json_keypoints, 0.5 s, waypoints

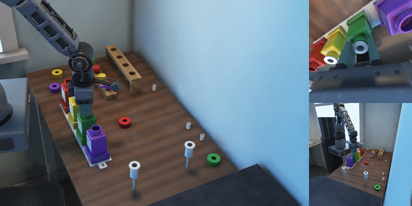R 372 -59 897, 1 -1 -100, -10 -100 1, 31. Base. Camera 338 -1093 1728, 19 76 -62, 98 -21 5
{"arm": {"points": [370.2, -57.1, 1016.9, 374.0, -33.3, 896.7, 369.2, -83.7, 897.2]}, "base": [0.0, 0.0, 0.000]}

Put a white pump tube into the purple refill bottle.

{"arm": {"points": [370.6, -58.0, 1021.1, 375.2, -26.7, 900.8, 368.9, -92.1, 901.4]}}
